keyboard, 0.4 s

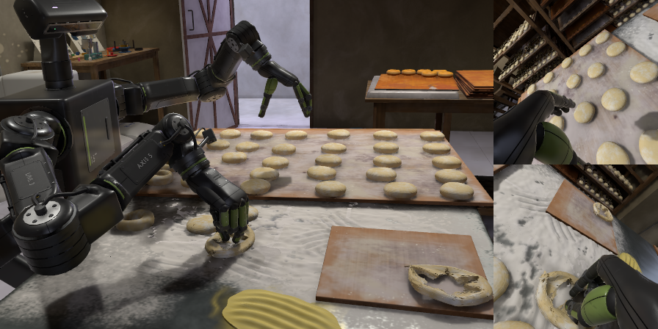R -48 419 862, 1 100 0, 89 -1 -47, 0, tips 15 37 124, 16 57 125, 6 44 74, -9 41 66, -21 39 60. L 87 273 1278, 0 100 0, -99 0 11, 96, tips 15 12 123, 21 -106 124, 4 -106 125, -13 -107 122, -28 -104 102. Base. Camera 439, -1 31 95, 100 4 0

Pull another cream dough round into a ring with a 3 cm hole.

R> d1 f5 z50 thumb 1 -26 -3 index 0 24 -2
